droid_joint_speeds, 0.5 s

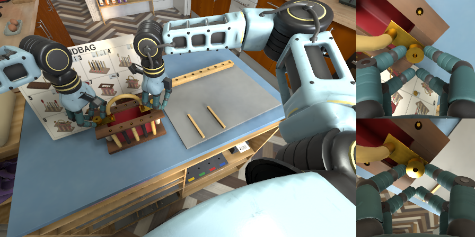R joints 104 45 -105 105 -82 83 -62, 465 -166 148, 0 0 -100, 51 -86 0, 22, tips 19 -19 130, 19 19 131, -19 8 128, -19 -7 128. L joints 105 16 -109 79 107 -79 1, 517 43 149, 1 0 -100, -53 85 0, 22, tips 19 18 131, 19 -20 131, -19 -8 127, -19 8 127. Torso joints 748. Base. Head -31 54. Camera 118 -38 559, 51 -30 -81, -51 -86 0

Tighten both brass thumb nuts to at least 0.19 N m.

[-0.06, -0.02, 0.07, -0.14, -0.01, 0.05, -1.88, 0.72, 0.000, -0.006, 0.002, 0.000, 0.005, 0.000, 0.000, 0.026, 0.007, 0.000, -0.026, 0.007, 0.19, 0.04, -0.21, 0.21, 0.16, 0.15, 2.07, 0.75, 0.000, 0.003, 0.000, 0.000, -0.001, 0.001, 0.000, -0.018, 0.004, 0.000, 0.015, 0.004, 0.000, 0.000, 0.000, 0.000, 0.00, 0.00]
